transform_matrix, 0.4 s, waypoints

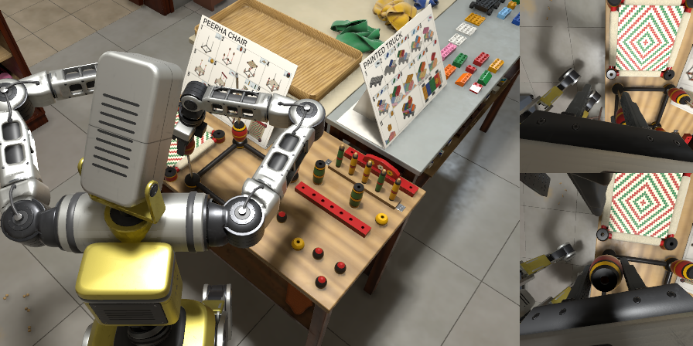R 419 -47 905, 10 24 -97, 93 -37 0, 50. L 441 51 946, 0 0 -100, 59 -81 0, 54. Base. Camera -477 -252 1899, 62 -1 -78, -1 -100 0
right matrix: 0.353 0.931 0.095 0.419 0.899 -0.366 0.240 -0.047 0.258 0.001 -0.966 0.905; gripper: 0.050
left matrix: 0.810 0.586 0.000 0.441 0.586 -0.810 0.002 0.051 0.001 -0.002 -1.000 0.946; gripper: 0.054
base: 0.000 0.000 0.000

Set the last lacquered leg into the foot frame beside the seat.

right matrix: 0.359 0.928 0.097 0.419 0.896 -0.372 0.243 -0.048 0.262 0.000 -0.965 0.874; gripper: 0.045
left matrix: 0.810 0.586 0.000 0.441 0.586 -0.810 -0.005 0.052 -0.003 0.004 -1.000 0.947
